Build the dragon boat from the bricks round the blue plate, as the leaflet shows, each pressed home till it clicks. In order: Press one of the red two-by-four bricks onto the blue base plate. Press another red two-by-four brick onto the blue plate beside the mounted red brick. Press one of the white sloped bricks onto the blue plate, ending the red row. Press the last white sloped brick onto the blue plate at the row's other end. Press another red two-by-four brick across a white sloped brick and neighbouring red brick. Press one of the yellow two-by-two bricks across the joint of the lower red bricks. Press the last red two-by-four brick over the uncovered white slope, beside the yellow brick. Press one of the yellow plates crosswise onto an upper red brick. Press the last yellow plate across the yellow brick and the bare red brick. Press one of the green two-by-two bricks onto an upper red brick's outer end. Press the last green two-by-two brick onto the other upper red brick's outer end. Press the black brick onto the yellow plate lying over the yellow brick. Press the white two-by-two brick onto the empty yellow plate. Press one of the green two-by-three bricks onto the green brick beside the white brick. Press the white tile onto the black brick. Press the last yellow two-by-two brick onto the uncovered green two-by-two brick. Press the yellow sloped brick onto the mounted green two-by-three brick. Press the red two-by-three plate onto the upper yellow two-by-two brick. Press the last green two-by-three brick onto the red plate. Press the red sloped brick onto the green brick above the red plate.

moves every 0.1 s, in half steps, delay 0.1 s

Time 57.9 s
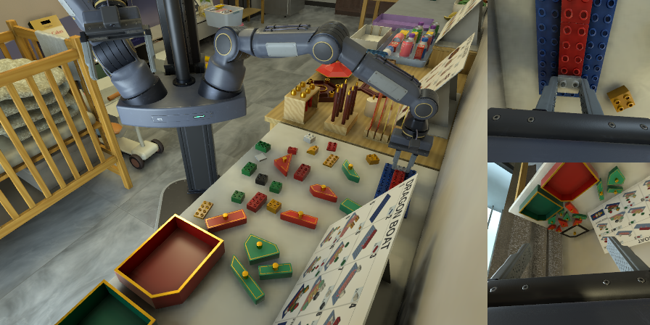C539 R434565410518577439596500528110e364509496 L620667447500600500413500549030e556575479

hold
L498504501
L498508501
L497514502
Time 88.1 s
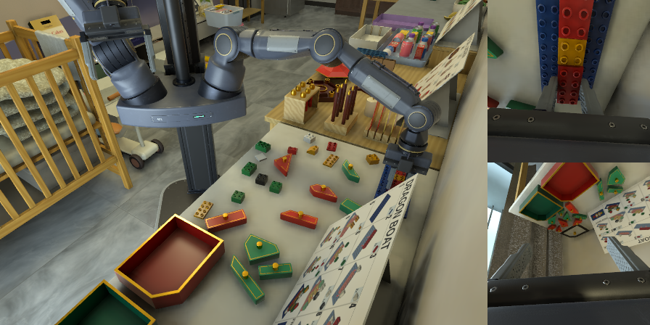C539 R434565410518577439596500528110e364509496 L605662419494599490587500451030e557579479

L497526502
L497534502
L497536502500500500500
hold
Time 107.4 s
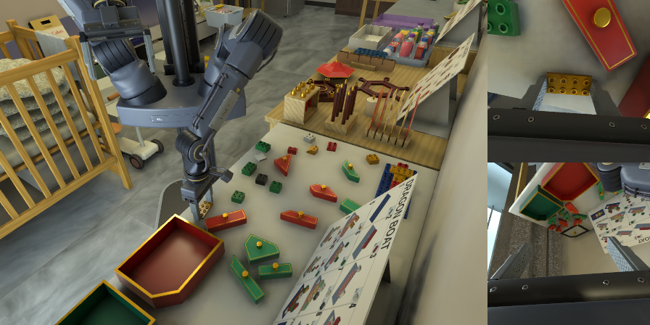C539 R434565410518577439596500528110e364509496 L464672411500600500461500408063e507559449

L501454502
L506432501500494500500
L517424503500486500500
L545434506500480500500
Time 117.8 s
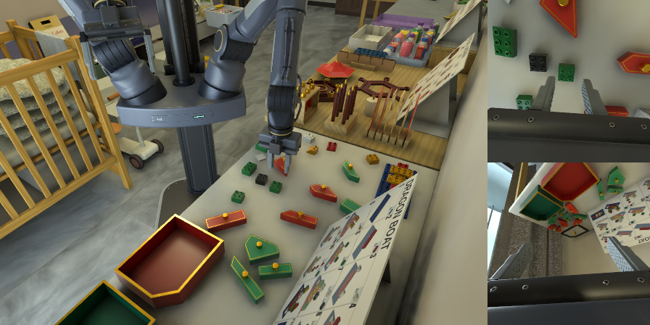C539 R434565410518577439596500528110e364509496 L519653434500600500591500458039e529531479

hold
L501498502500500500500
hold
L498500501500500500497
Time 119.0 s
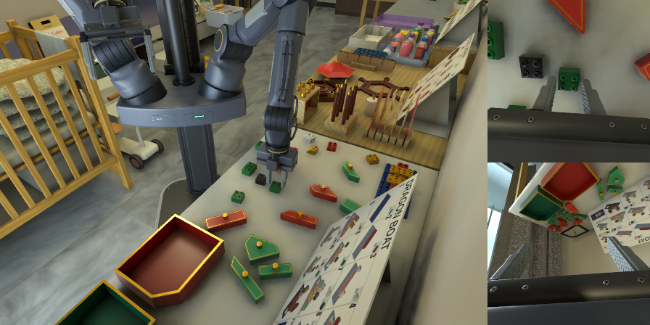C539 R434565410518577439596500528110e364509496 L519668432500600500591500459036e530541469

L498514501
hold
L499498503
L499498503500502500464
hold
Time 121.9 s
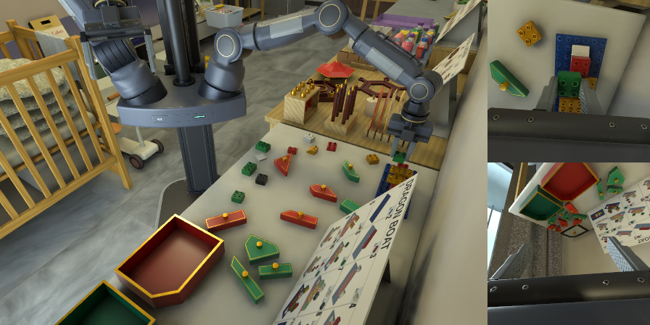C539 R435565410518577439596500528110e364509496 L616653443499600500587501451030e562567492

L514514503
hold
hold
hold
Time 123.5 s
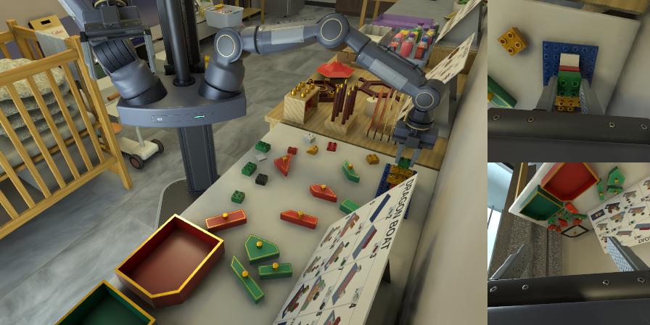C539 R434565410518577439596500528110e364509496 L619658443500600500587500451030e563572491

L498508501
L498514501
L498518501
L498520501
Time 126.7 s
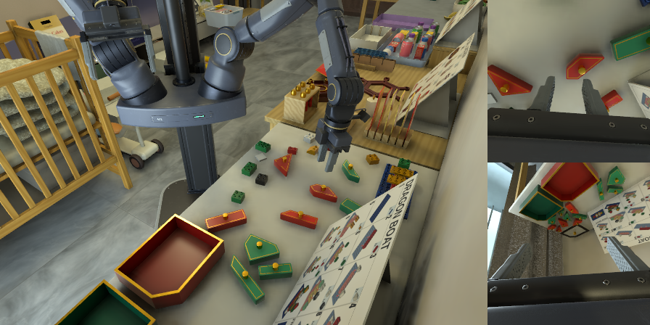C539 R434565410518577439596500528110e364509496 L547649430488599498519500402039e549541491

L370506480500546507500
L374506480500542507500
L374506480500540507500
L373506481499538506500
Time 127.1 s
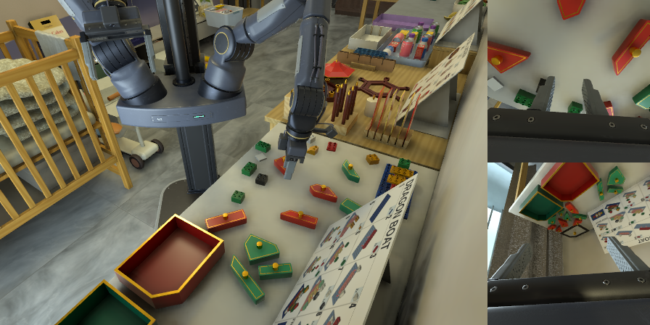C539 R434565410518577439596500528110e364509496 L519651425483599503485500401039e544544481

L384506483501534504500e471524445
L397506486502528503500e473526448
L429504490501518502500
L450502492499510503500
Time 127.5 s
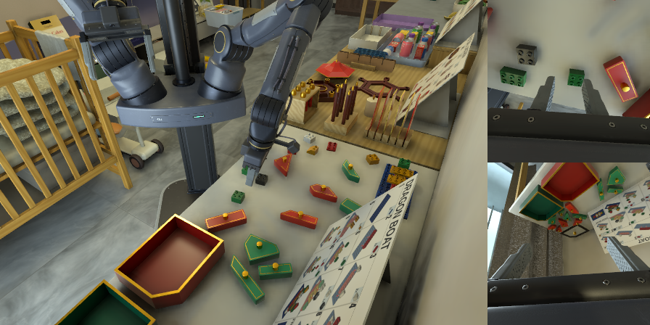C539 R434565410518577439596500528110e364509496 L495652422482598508462501407039e537548470

L476500497
hold
hold
hold
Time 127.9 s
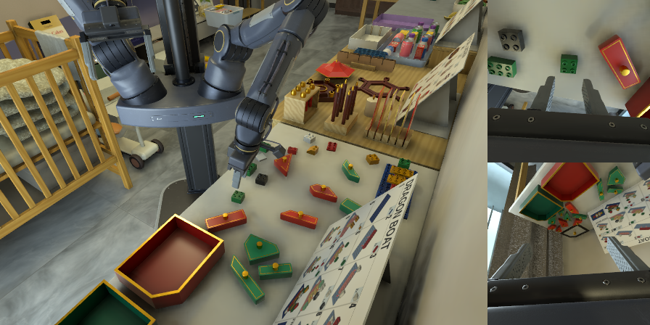C539 R434565410518577439596500528110e364509496 L491653421481598508460500408039e536549469

hold
hold
L501500502
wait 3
L495520503
L492542505
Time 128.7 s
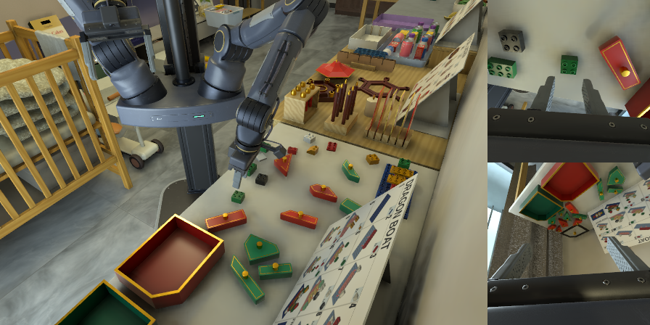C539 R434565410518577439596500528110e364509496 L491655421481598508460500408039e536550468

L489558505
L492562503
L497554502
L499538503
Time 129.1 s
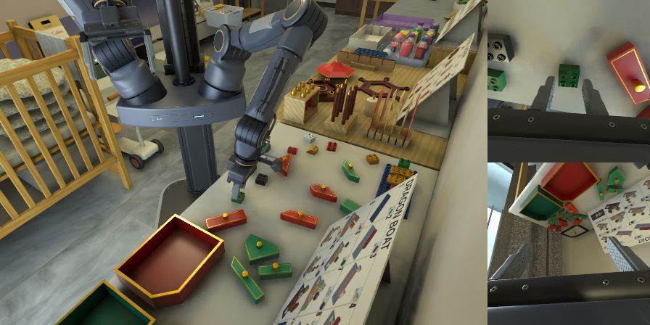C539 R434565410518577439596500528110e364509496 L489667422481598508460500408039e535557463

L499518503
hold
hold
L498498501500500500461
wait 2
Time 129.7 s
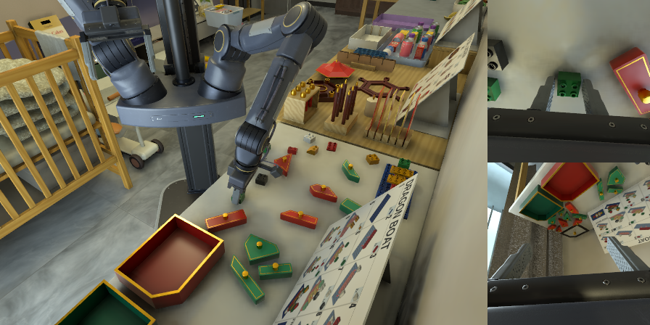C539 R434565410518577439596500528110e364509496 L489670422481598508460500408039e535559462

hold
hold
hold
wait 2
L499476503
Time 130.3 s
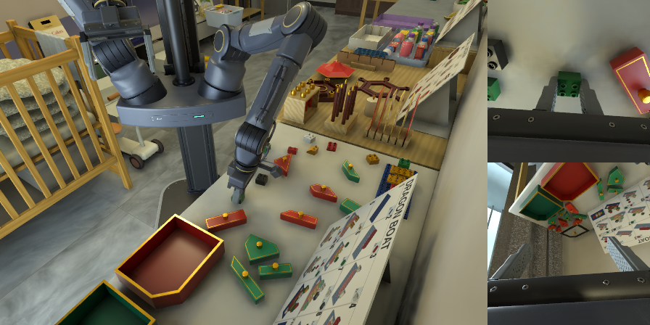C539 R434565410518577439596500528110e364509496 L489670422481598508460500408030e535559462

L501450502500498500500
L507428500500490500500
L521420498500480500500
L554434498500472500500
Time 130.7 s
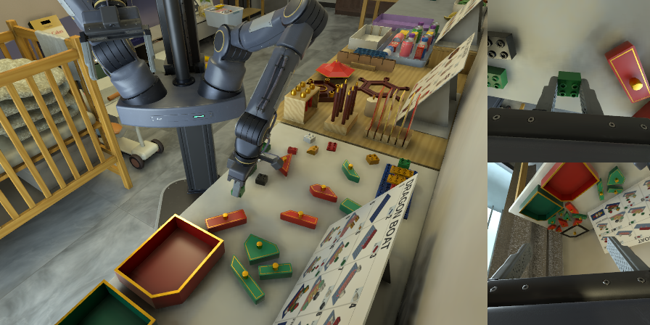C539 R434565410518577439596500528110e364509496 L491658421481598507465500406030e536549469

L587456498500466500500
L614476495500460500500
L627490496500456500500
L628496495500454500500
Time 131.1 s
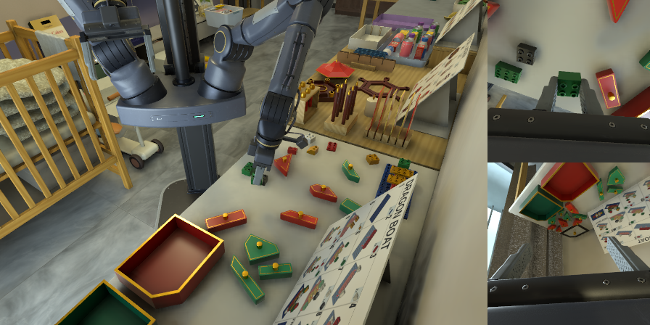C539 R434565410518577439596500528110e364509496 L511650420479598502492500400030e544545480

L628494495500452500500
L633494494500448500500e531514532
L633494494500448500500e528518527
L628494495499450498500e524520518
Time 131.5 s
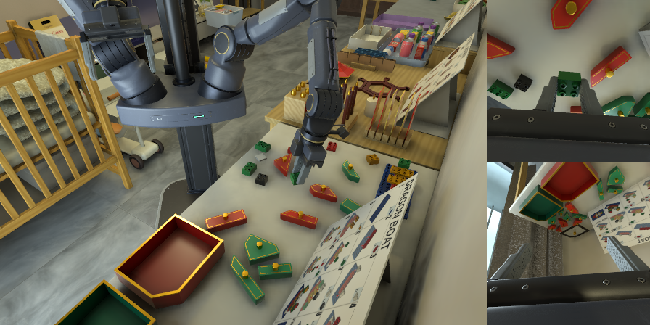C539 R434565410518577439596500528110e364510496 L540649418479598494529500404030e550547487

L630492494501450497500e522524512
L628494495500452500500
L633494494499452498500
L628494495499454498500
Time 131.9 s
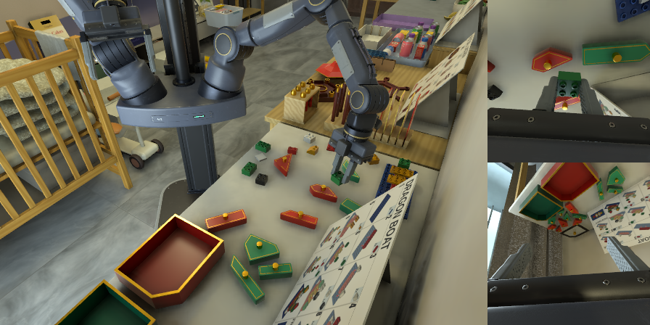C539 R434565410518577439596500528110e364509496 L569648417483598487562501422030e555554489

L625494494499456498500
L618498497500462500500
L603504497500468500500
L568514498501480497500
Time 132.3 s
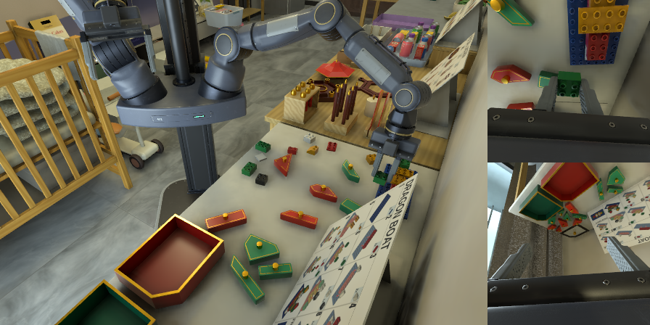C539 R434565410518577439596500528110e364509496 L595648415487598483583501444030e558568484

L538520499501488497500
L514512500
hold
hold
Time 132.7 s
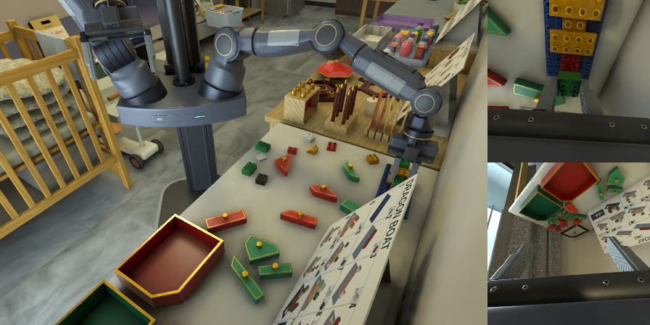C539 R434565410518577439596500528110e364509496 L603652415489598482587501451030e558574482

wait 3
L496496501
hold
L496496501
hold
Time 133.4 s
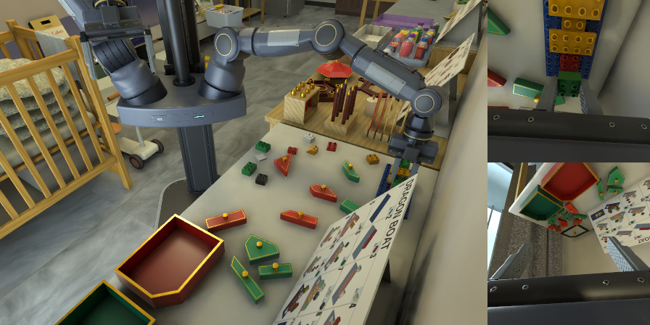C539 R434565410518577439596500528110e364509496 L603651415490598482587500451030e558574482

hold
L498506504
L498516504
L499522503
L500520500
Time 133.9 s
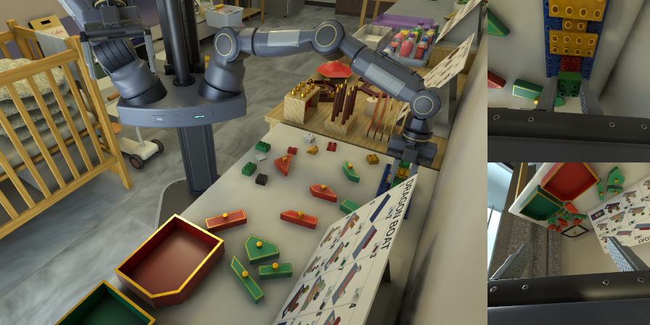C539 R434565410518577439596500528110e364509496 L603654415489598482587501451030e558576481

L498514501
L497508502
L499502503
L499502503
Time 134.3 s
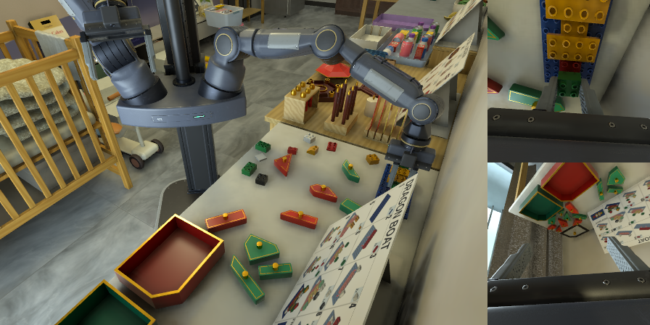C539 R434565410518577439596500528110e364509496 L603657415490598482587500451030e558577481

L498502501
L497502502
L497508502
L497514502
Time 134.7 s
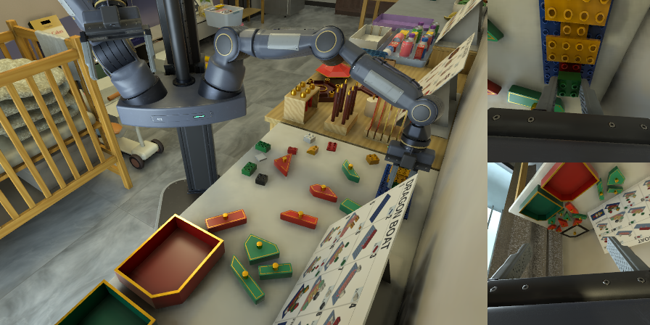C539 R434565410518577439596500528110e364509496 L603658415490598482587500451030e559578481

L497518502
L497518502500500500500
hold
L497518502
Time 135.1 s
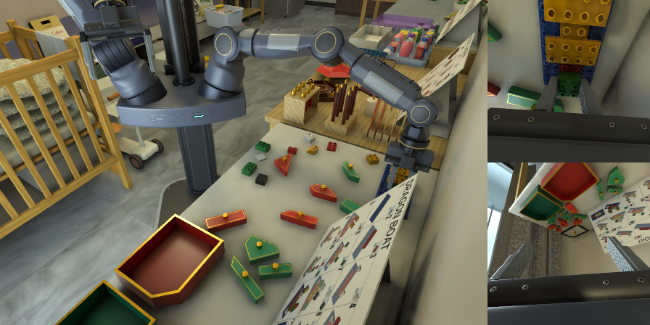C539 R434565410518577439596500528110e364509496 L603659415490598482587500451030e558579481

hold
hold
L497508502
L497498502500500500514
L497496502
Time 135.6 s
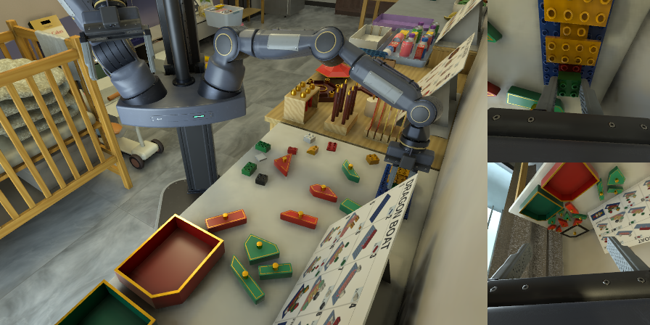C539 R434565410518577439596500528110e364510496 L603659415490598482587500451030e559578481

hold
hold
hold
hold
L498474501
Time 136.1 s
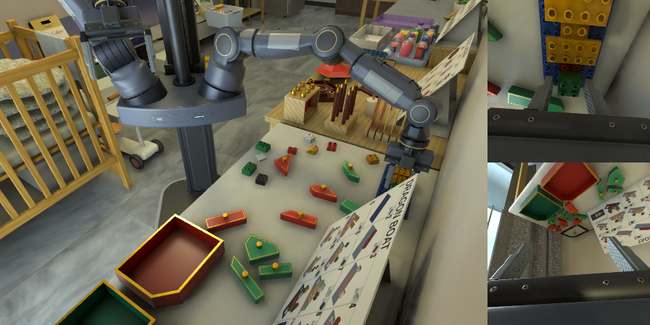C539 R434565410518577439596500528110e364509496 L603659415490598482587500451044e559578481

L495452503
L483436507502500499500
L466438510503498498495
L439458516503498498500
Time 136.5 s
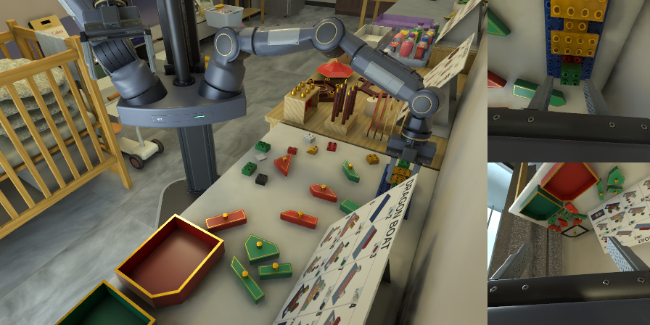C539 R434565410518577439596500528110e364509496 L601649415490598482587500451044e558566484

L412484527504498499500
L395500533506496498500
L380508536508496497500e472426523
L378510537508496497500
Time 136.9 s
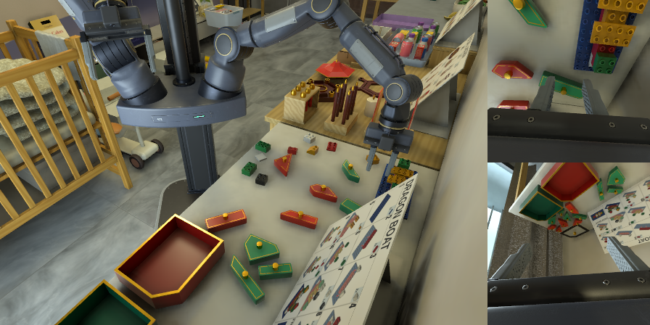C539 R434565410518577439596500528110e364509496 L582646421493599486589500454039e553548491

L374512537508496497500
L374510537508496497500
L374510537508498497500
L378510537508496497500
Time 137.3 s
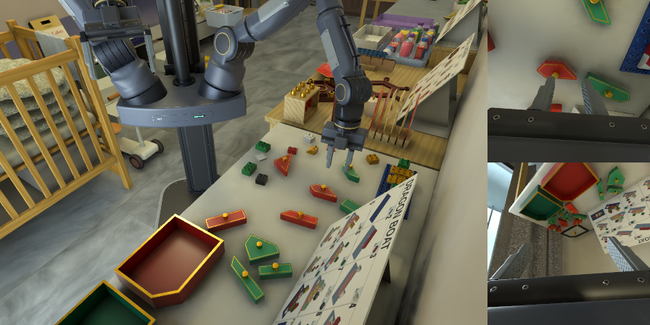C539 R434565410518577439596500528110e364509496 L555649429496600491590499456039e544536490

L378510537508496497500
L378510537508496497500
L377510538508496497500
L389508535506496498500
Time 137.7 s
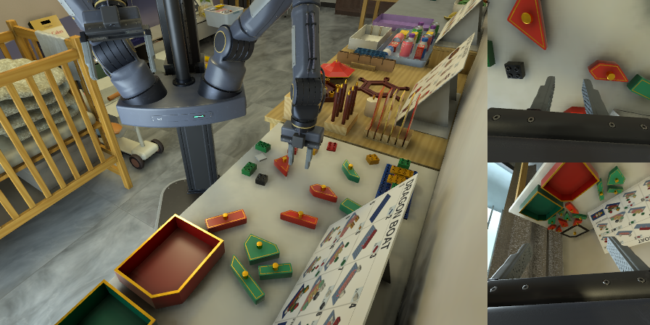C539 R434565410518577439596500528110e364509496 L529651437499600496591499459039e532529485

L403508530506498498500
L429506523504498499500
L451504516
L475502509
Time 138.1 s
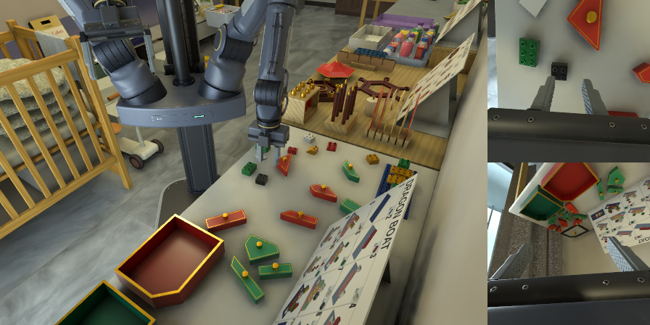C539 R434565410518577439596500528110e364509496 L511653442500600499592500461039e524527480

hold
hold
hold
hold
hold
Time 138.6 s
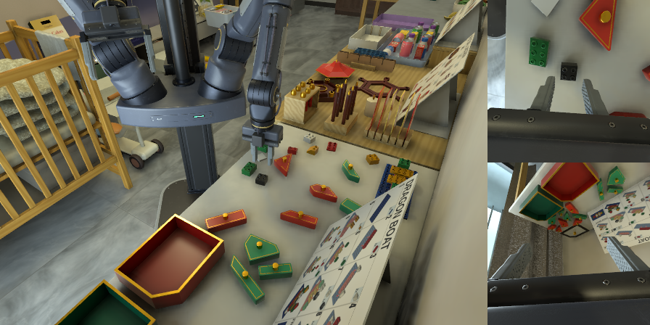C539 R434565410518577439596500528110e364509496 L509653443500600500592500461039e523527480

L501500502
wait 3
L497514495500500500496
L495532489
L495540492e500532464
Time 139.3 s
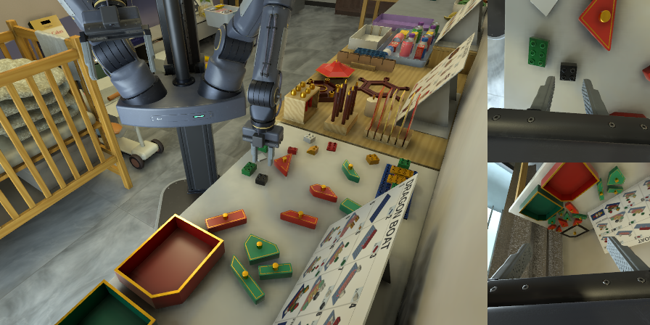C539 R434565410518577439596500528110e364509496 L508656442500600500592500461039e523529476

L497540495
L497542499
L498542501
L499536503
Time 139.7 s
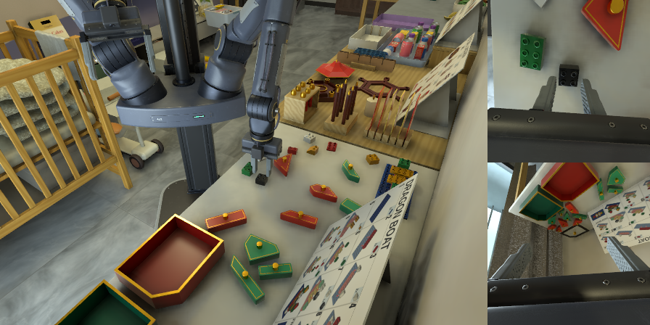C539 R434565410518577439596500528110e364509496 L508665441500600500592500461035e522536469

L501528502
L498516501
L498504501
hold
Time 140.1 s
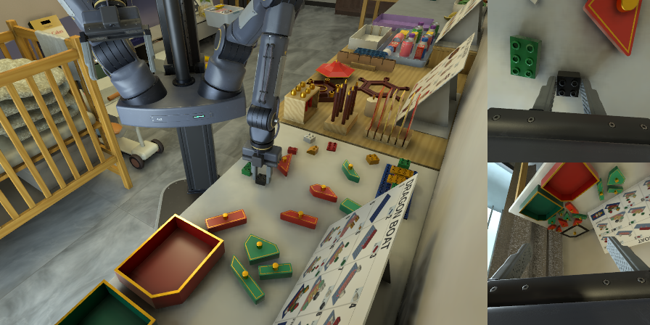C539 R434565410518577439596500528110e364509496 L508670441500600500592500461035e521538466

L501498502500500500465
hold
hold
hold
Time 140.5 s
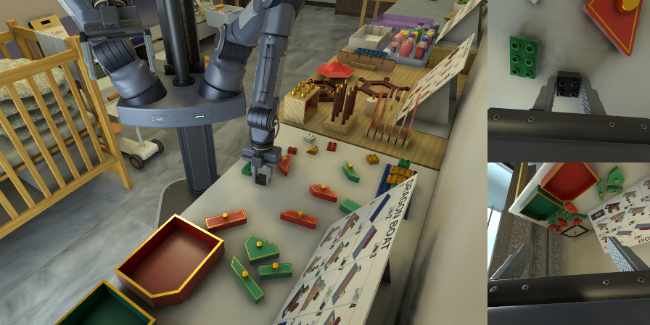C539 R434565410518577439596500528110e364509496 L508670441500600500592500461031e522538466

hold
hold
L498478501
L501454502
L506434501
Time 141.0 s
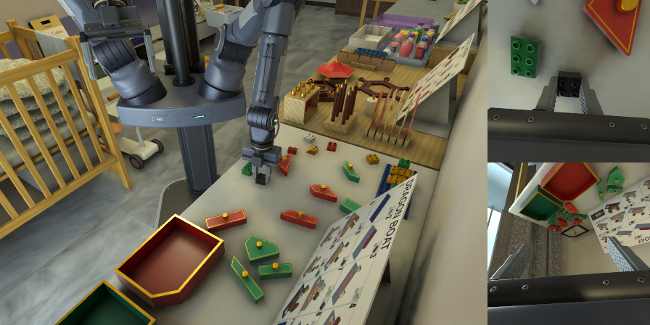C539 R434565410518577439596500528110e364509496 L508667441500600500592500461030e522535470

L514424500500502500500
L540436495
L570454490500502500500
L597472487500502500500
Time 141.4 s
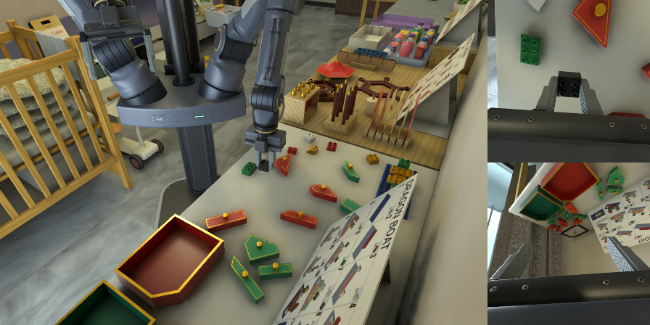C539 R434565410518577439596500528110e364509496 L515653440500600500592500460030e528528482

L612486484500504500500
L619494484500504500500
L619496484500504500500
L616494484499504498500
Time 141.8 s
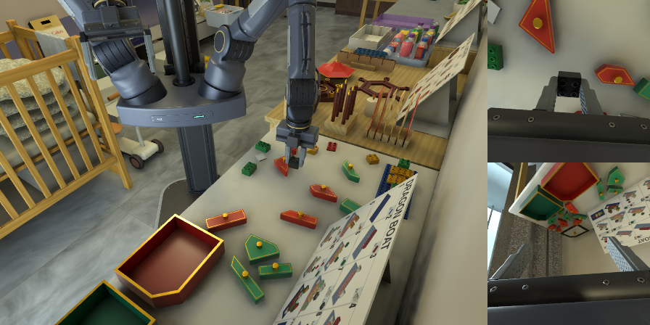C539 R434565410518577439596500528110e364509496 L539650436499600500590501457030e539533487

L617494485499504498500
L619494484499504498500
L620494483
L618492482499504498500
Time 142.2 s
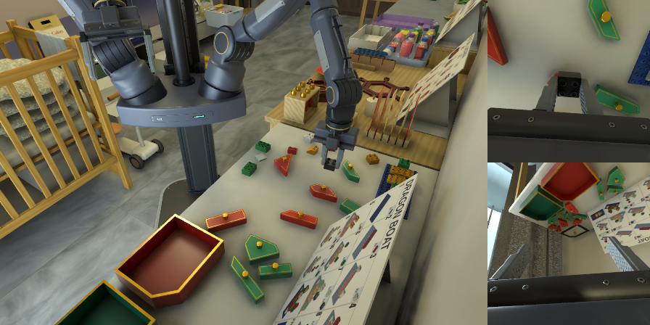C539 R434565410518577439596500528110e364509496 L565649432499600500589500455030e547541488

L618492482
L617494485501504497500
L614494485
L604498484499502498500
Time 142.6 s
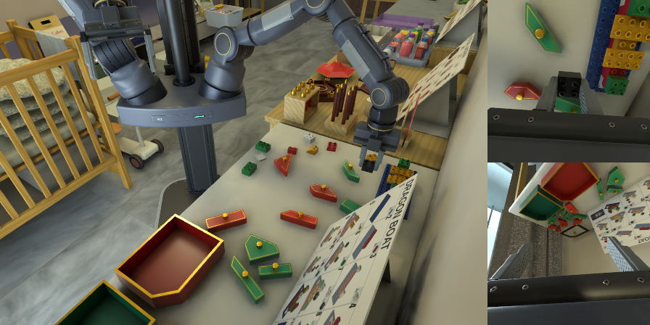C539 R434565410518577439596500528110e364509496 L591649428500600501588501452030e554555485

L591504486499502498500
L561514491499502498500
L533518495
L512512500
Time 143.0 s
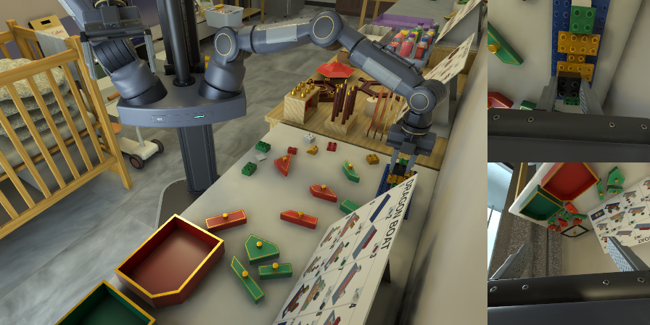C539 R435565410518577439596500528110e364509496 L608651425499600500587501451030e557571480

hold
hold
L498496501
L498498501
L497510499
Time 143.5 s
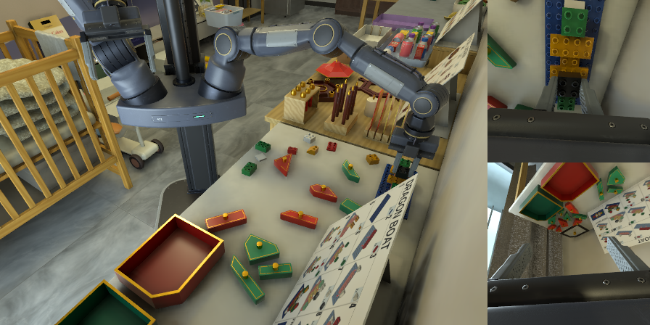C539 R434565410518577439596500528110e364509496 L609652425500600500587500451030e557572480

L497520499
L498518501
L499508503
L498502501
